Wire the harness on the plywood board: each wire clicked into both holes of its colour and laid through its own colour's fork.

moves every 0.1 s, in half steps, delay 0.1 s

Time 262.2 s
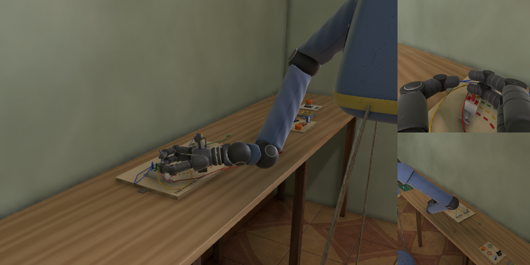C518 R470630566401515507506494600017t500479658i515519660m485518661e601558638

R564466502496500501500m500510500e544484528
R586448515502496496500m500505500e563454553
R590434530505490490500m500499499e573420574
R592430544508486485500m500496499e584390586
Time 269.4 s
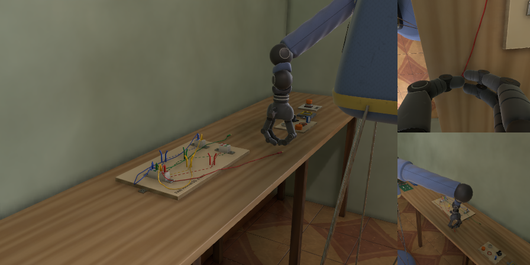C518 R582641644500600500425500566000t500491659i515509660m485509660e666490671

R500458497t500494500i500506500m500506500
R506432500t500487501i500513501m500513501
R512422508t500484502i500515501m500515501
R526426523t500488500
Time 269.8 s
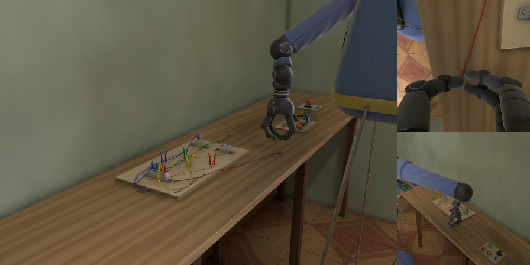C518 R583634644500600500425500566005t500486658i515513660m485513660e670488670

R544434544i500506500m500506500
R553446554e582474481
R549460550
R535474533
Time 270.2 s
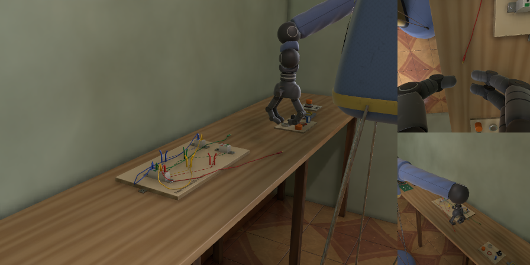C518 R591620652499600500425499566028t500474658i515524660m485524660e685482667

R518486514
R504494502
hold
hold
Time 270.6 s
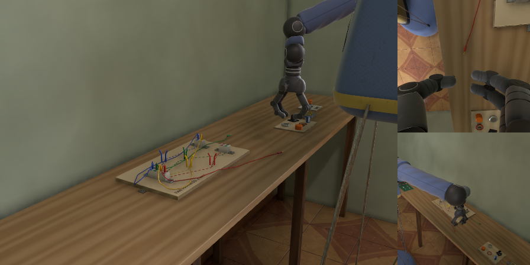C518 R595617657500600500425500566029t500473658i515524660m485525660e691481665

R488522484
R475550472
R461576459
R456586453e414530520
